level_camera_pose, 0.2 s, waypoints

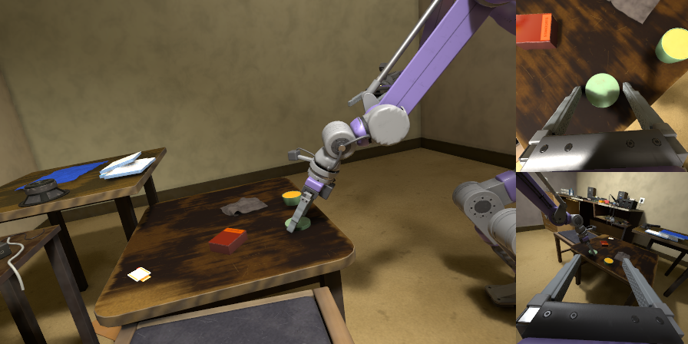R 345 113 1056, -73 18 -66, -68 -7 73, 80. L 48 346 723, -46 85 24, 46 0 89, 80. Camera 363, -4 27 96, 99 16 0
R586528514427518434432493573080 L512586431454585524546500589080

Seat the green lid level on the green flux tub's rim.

L512586431454585524546500589063
